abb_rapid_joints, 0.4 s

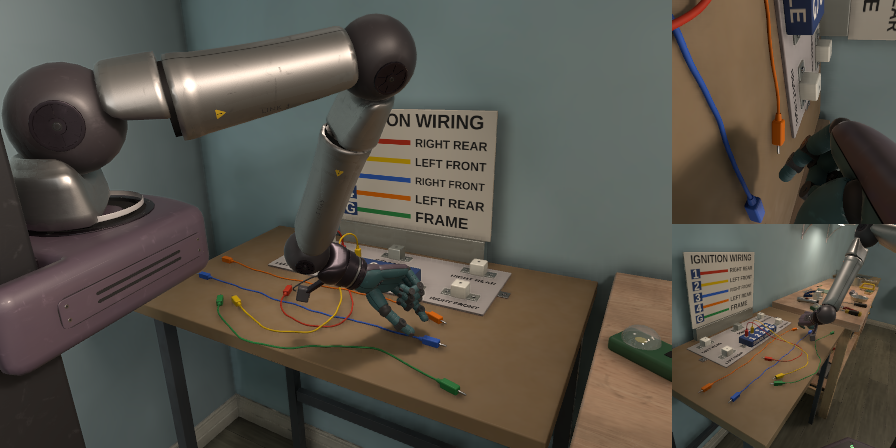R joints 47 83 29 107 24 -75 -89, 464 -252 37, -11 -74 -67, 99 -14 -1, 25, tips 15 19 124, 15 74 125, 6 44 74, -10 40 66, -22 39 60. Torso joints 882. Base. Camera -294 -489 503, 84 43 -33, 44 -90 -5
MoveAbsJ [46.7,82.9,29.1,107.0,23.8,-74.6,-89.2], vmax, fine, tool0;
g_MoveTo 25.0;
Set_thumb [14.9,18.9,124.3];
Set_index [14.9,74.2,125.4];
Set_middle [6.5,43.6,74.3];
Set_ring [-10.0,39.9,66.0];
Set_little [-21.6,38.7,59.8];
Set_torso [882.0];
Set_base [0.0,0.0,0.0];

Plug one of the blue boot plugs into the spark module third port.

MoveAbsJ [48.0,85.2,26.4,103.6,20.2,-72.1,-87.2], vmax, fine, tool0;
g_MoveTo 14.0;
Set_thumb [14.9,26.5,124.3];
Set_index [15.0,65.6,125.5];
Set_middle [6.5,43.7,74.5];
Set_ring [-10.1,40.6,65.3];
Set_little [-21.4,38.7,59.8];
